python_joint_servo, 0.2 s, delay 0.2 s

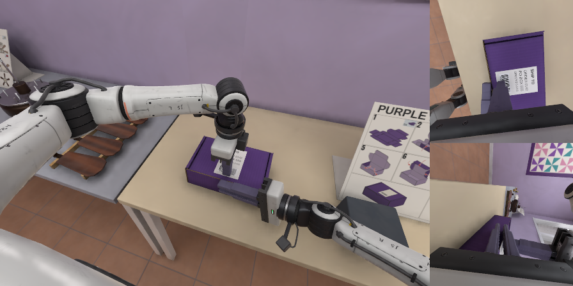R joints 50 28 -88 85 -22 19 -18, 447 120 65, 14 96 -24, 4 24 97, 10. L joints 76 30 -84 92 -104 88 -27, 489 125 87, 4 0 -100, 100 3 4, 0. Torso joints 376. Base. Camera 145 29 567, 65 25 -71, 36 -93 0
right.servo_j([0.871, 0.484, -1.542, 1.479, -0.386, 0.329, -0.315])
right.gripper.move(0.010)
left.servo_j([1.319, 0.525, -1.464, 1.609, -1.820, 1.541, -0.472])
left.gripper.move(0.000)
torso.move(0.376)
base.move(0.000, 0.000, 0.000)

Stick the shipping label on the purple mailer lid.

right.servo_j([0.870, 0.497, -1.546, 1.507, -0.388, 0.311, -0.314])
left.servo_j([1.340, 0.533, -1.450, 1.622, -1.793, 1.569, -0.470])
